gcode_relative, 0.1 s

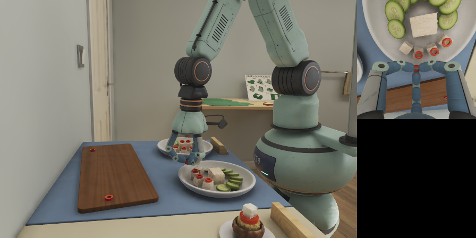R 380 147 53, 1 0 -100, 62 78 1, 12, tips 0 -14 132, 12 7 132, -12 7 132. Base. Camera 525 780 309, -17 -96 -20, -98 17 3

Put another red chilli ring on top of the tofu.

G91 G1 X-8.4 Y-4.2 Z-0.6 A0.0 B0.2 C-1.9 S0.0
